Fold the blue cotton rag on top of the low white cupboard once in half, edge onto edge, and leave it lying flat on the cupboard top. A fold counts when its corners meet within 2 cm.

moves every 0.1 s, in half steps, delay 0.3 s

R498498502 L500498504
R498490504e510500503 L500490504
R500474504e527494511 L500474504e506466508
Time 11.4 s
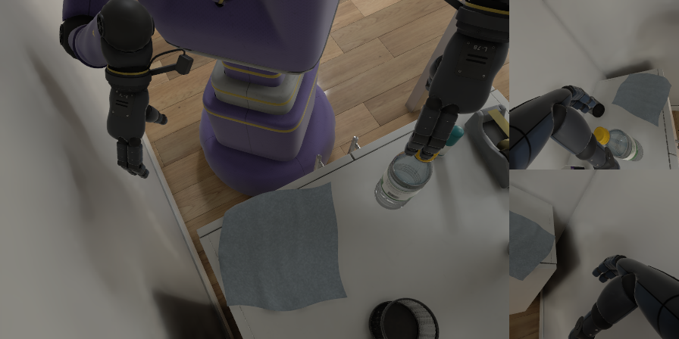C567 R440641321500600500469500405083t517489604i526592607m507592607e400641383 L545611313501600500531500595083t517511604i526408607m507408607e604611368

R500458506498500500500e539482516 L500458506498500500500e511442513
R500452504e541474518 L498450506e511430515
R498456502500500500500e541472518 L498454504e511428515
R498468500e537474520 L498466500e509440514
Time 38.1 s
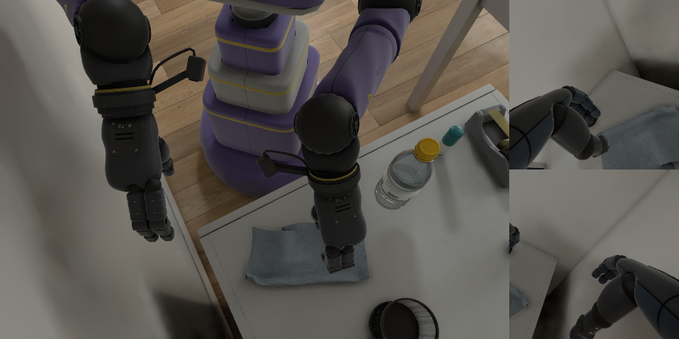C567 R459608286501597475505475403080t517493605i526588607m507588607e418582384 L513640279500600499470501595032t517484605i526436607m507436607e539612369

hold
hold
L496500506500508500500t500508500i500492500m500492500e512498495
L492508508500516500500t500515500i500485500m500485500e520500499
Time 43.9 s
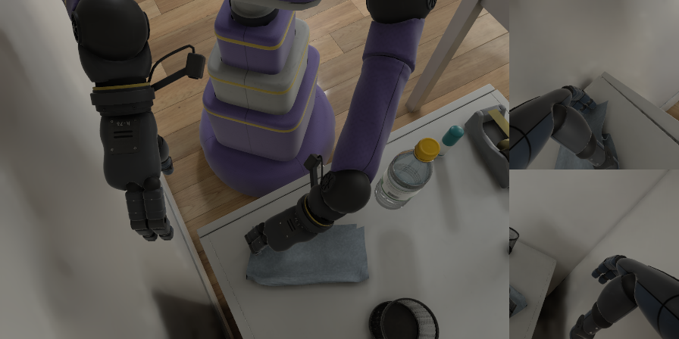C567 R459608286501597475505475403080t517493605i526588607m507588607e419582384 L494675288497600498591503542083t516510604i526411607m507411607e540604360

Lt501486504i500509501m500505501
Lt501480505i500514501m500507501
L502502508498500504500t501472504i500518500m500509500
L505500510498500508500t501471502i500518498m500508499
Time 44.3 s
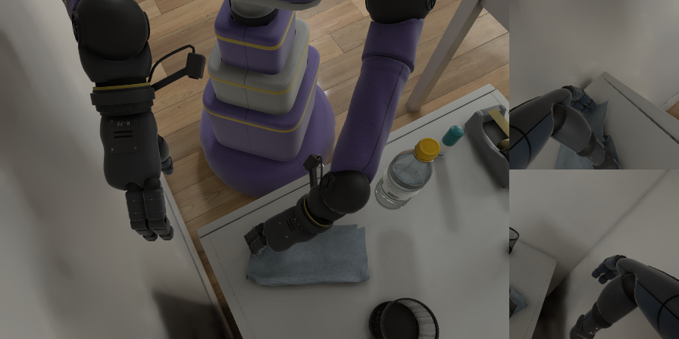C567 R459608286501597475505475403080t517493605i526588607m507588607e419582384 L495674288497600498591503542077t516508605i526415607m507415607e541604360

L507502510498500508500t502470498i500519497m500508499
L507506510t501511497i500494499m500494499
L507508510t501516498
L507506512t501507498i500503500m500503500
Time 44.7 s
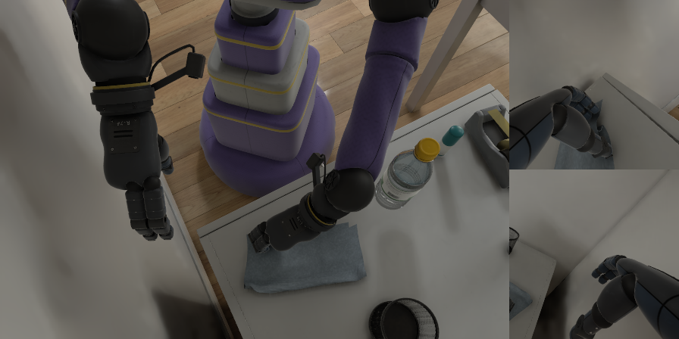C567 R459608286501597475505475403080t517493605i526588607m507588607e419582384 L496673288494600497590506542040t516485608i526429607m507429607e542605361

L511508511t501512498i500498500m500498500
L511508511502500498500t501510498
L505510510504500494500t501512498
L502512508505500488500t501509499i500498500m500498500
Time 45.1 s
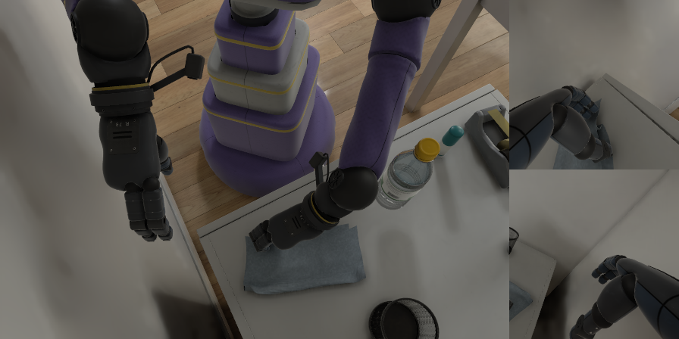C567 R459608286501597475505475403080t517493605i526588607m507588607e419582384 L496674289493600497590507542048t516491606i526427607m507427607e544606362

Lt501506499
hold
Lt500499501i500501500
Lt500492502i500504500m500502500
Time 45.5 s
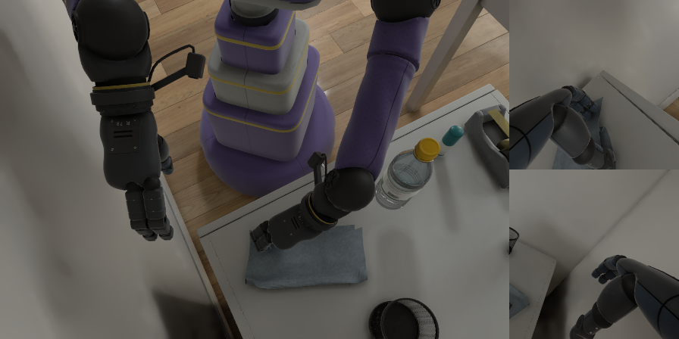C567 R459608286501597475505475403080t517493605i526588607m507588607e419582384 L497675289499600499591501542065t517503604i526422607m507422607e542605361

L502506506t500489502i500506500m500503500
Lt500492501i500503500m500501500
L500508506t500499500i500497500m500496500
L498508506t500503500i500493500m500493500
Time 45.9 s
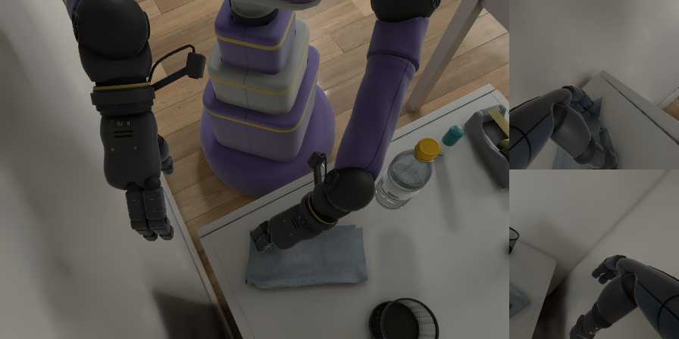C567 R459608286501597475505475403080t517493605i526588607m507588607e419582384 L497674289499600499591501542062t517501605i526423606m507423606e542605361

L498508506t500504500i500492500m500492500
L498508506t500506500i500490500m500492500
L500508506t500506500i500492500
L500506506t501508498i500490499m500495500
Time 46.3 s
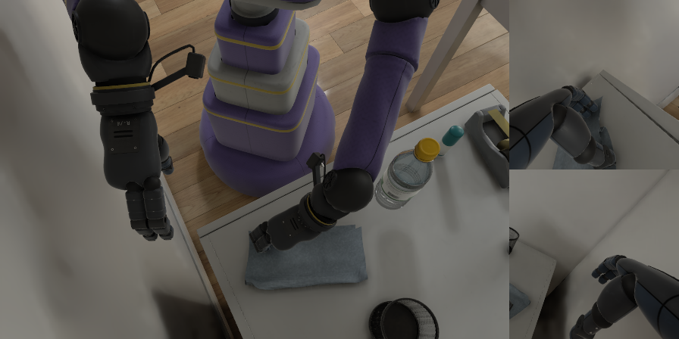C567 R459608286501597475505475403080t517493605i526588607m507588607e419582384 L496675289499600499591501542068t517502605i526419606m507419606e542605360

L500506506
Li500493499
L500506508
hold
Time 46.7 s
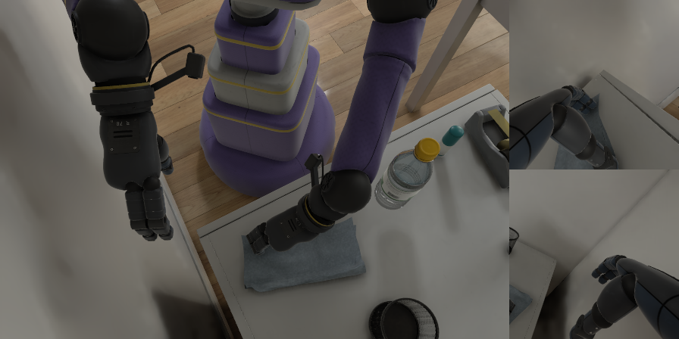C567 R459608286501597475505475403080t517493605i526588607m507588607e419582384 L496675288499600499591501542083t517509604i526411606m507411606e541604360

Lt501501500i500496500
L500502508t501499500
L500488508t501498500i500497500m500503501
L500472508t501497500i500498500m500502500
L500452504t500498501i500499500
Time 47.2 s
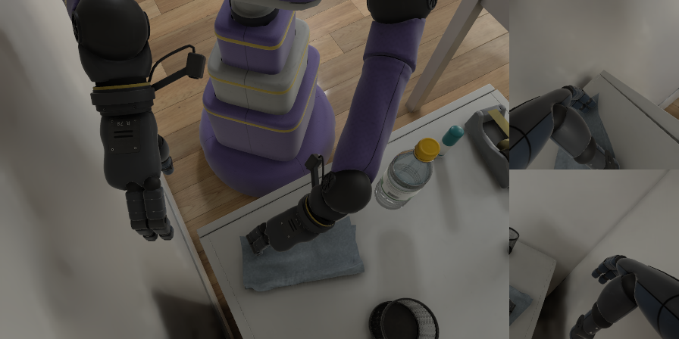C567 R459608286501597475505475403080t517493605i526588607m507588607e419582384 L496675288499600499591501542083t517510604i526409606m507409606e541604360

L502440504t499499501i500501500
L500436504i500502500
L500438504t499501500
L498448502
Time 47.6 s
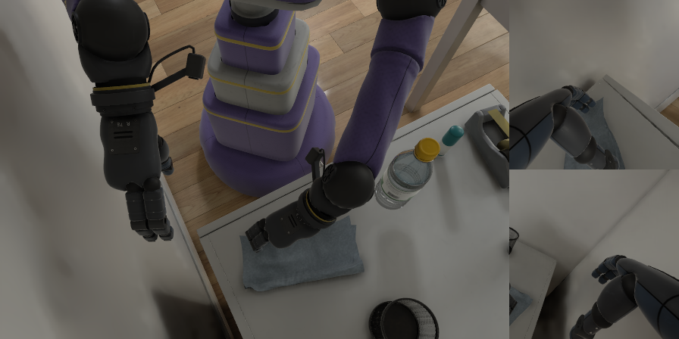C567 R459608286501597475505475403080t517493605i526588607m507588607e419582384 L496666289499600499591501542083t517508605i526410606m507410606e547606362

L498464502t500501500
L498480502
L500490502
hold
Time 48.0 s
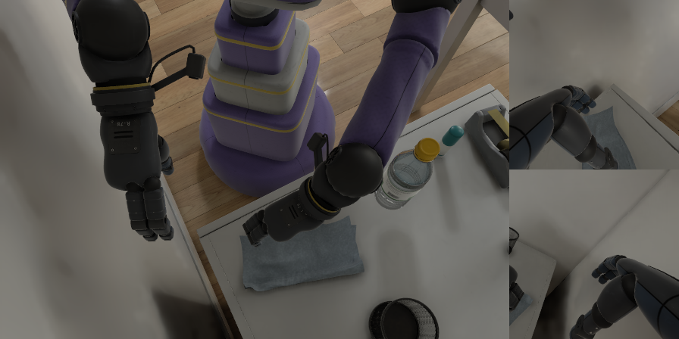C567 R459609286501597475505475403080t517493605i526588607m507588607e419582384 L496656289500600499591501542082t517509605i526411606m507411606e551605362

hold
L504500504498494498500t500493501i500507500m500507500
L512502503496484496500t500486501i500513500m500513500
L518504503494476496500t500487500i500512500m500512500
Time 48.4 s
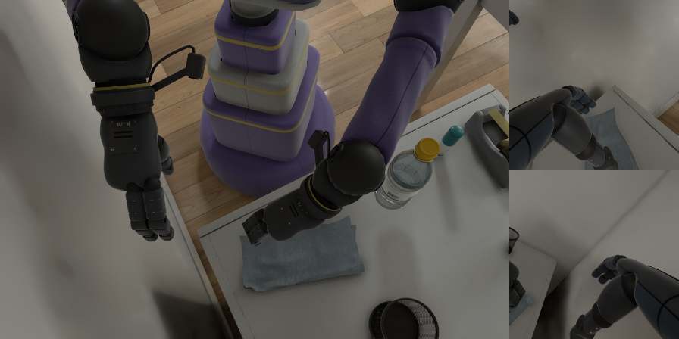C567 R459609286501597475505475403080t517493605i526588607m507588607e419582384 L496655289499600500591501542082t517509605i526411606m507411606e551605361

L522504503494472496500t500490500i500512500m500512500
L524504503492470496500t500490500i500510500m500510500
L524504503492468496500t500490500i500508500m500505500
L524506503492468494500t500495500i500504500m500504500
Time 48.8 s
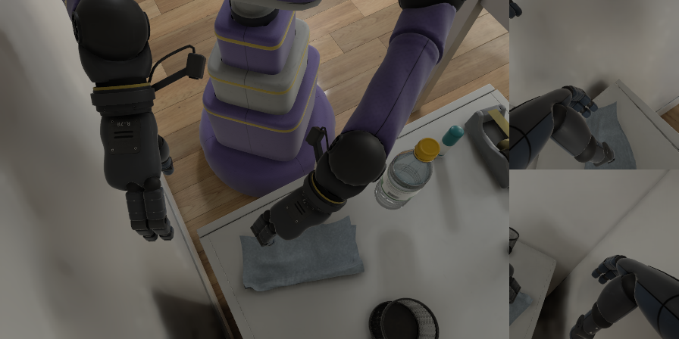C567 R459608286501597475505475403080t517493605i526588607m507588607e419582384 L500657289503600496583500556055t517495606i526424606m507424606e554607366

L526504501492468494500t501490499i500508499m500504500
L524504503492468496500t502479495i500516496m500509498
L524506503492468494500t500502500i500499500m500499500
L526506501492468494500i500496501m500496501
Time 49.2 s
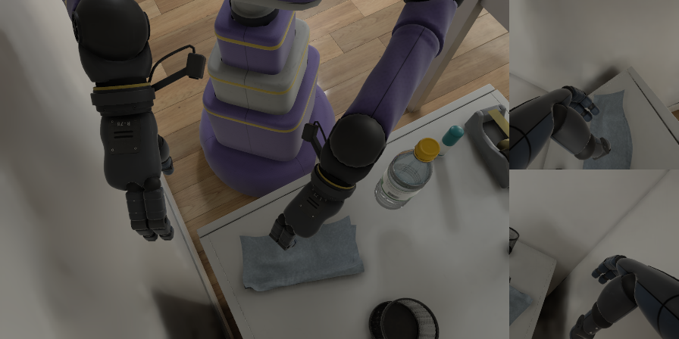C567 R459609286501597475505475403080t517493605i526588607m507588607e419582384 L507658288508599490564502576034t517483605i526434606m507434606e557611372

L526506501492468494500
L524506503492468494500
L524506503490468495500
L526506503490468495500
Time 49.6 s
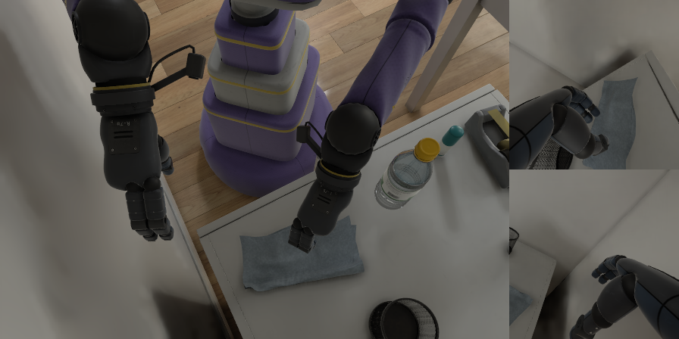C567 R459609286501597475505475403080t517493605i526588607m507588607e419582384 L512660288514598487547505588037t517486606i526433607m507433607e556615377

L526506503492468494500
L524504501492468494500
L524506501492468494500
L524506501492468494500
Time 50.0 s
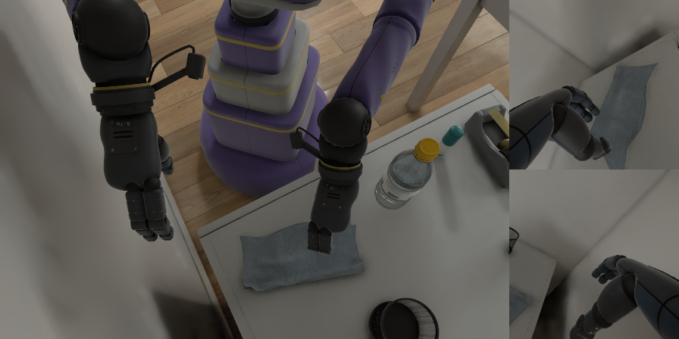C567 R459608286501597475505475403080t517493605i526588607m507588607e419582384 L518662288521597485525510596040t517487606i526432607m507432607e551618383

L526506501492468494500e478504501
L524506501492468494500e488498495
L524504501492468494500e491496488
L526504501492468494500e487496489
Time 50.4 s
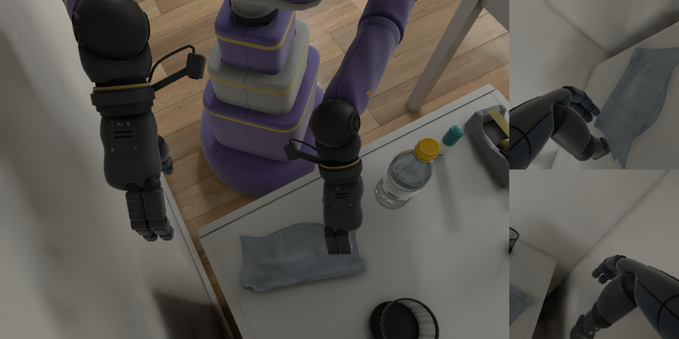C567 R459609286501597475505475403080t517493605i526588607m507588607e419582384 L524664288528595485501516599040t517488606i526432607m507432607e546620385

R498498504 L526506501492468496500e489494485
L522504501492470496500e491492480
L522504499492472494500e489492481
L518504501494478496500e489494483
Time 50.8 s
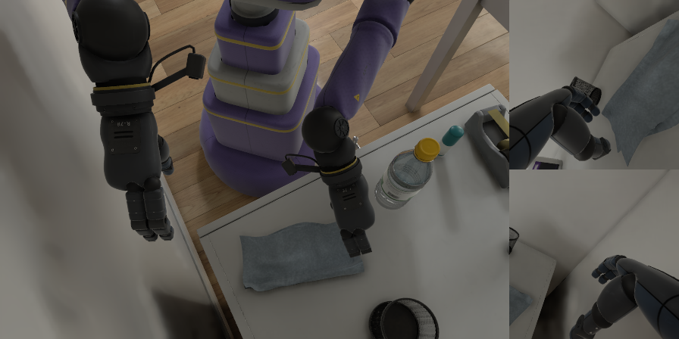C567 R459609286501597475505475403080t517493605i526588607m507588607e419582384 L530666287536593487475523594040t517488606i526432607m507432607e544619383

L512500501496484498500e491494484
L508498502498490498500e495494488
hold
hold
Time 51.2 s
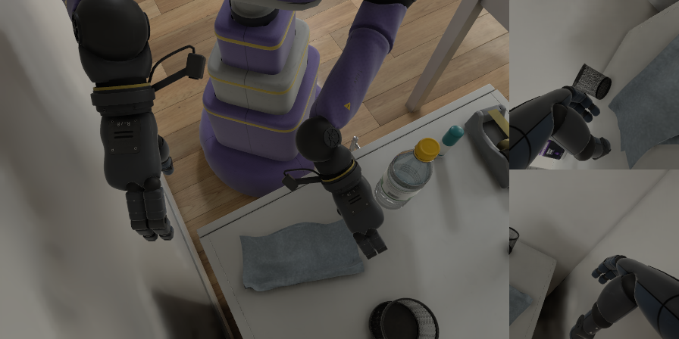C567 R459609286501597475505475403080t517493605i526588607m507588607e419582384 L534667287540591489462527588040t517488606i526432607m507432607e543618380

hold
L484494503502504506500t500496500i500503500m500502500
L470492506505508514500t500489498i500507498m500504499
L454490506507514520500t500494499i500503499m500502499e502500500
